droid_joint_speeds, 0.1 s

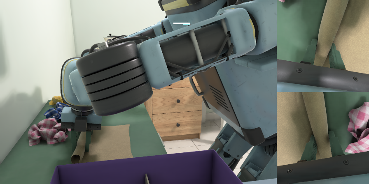R joints 94 25 -89 101 62 -81 -13, 480 -60 797, 14 6 -99, 99 1 14, 27. L joints 103 23 -99 100 67 -73 -8, 483 54 797, 15 -7 -99, -99 -1 -15, 27. Torso joints 416. Base. Camera 371 716 1153, -10 -95 -28, -99 11 -4

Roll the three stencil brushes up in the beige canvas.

[-0.05, 0.11, -0.20, 0.53, -0.92, -0.01, 0.55, 0.78, -0.02, 0.06, -0.18, 0.50, -0.97, -0.08, 0.66, 0.78, -0.002, 0.000, 0.000, 0.00]
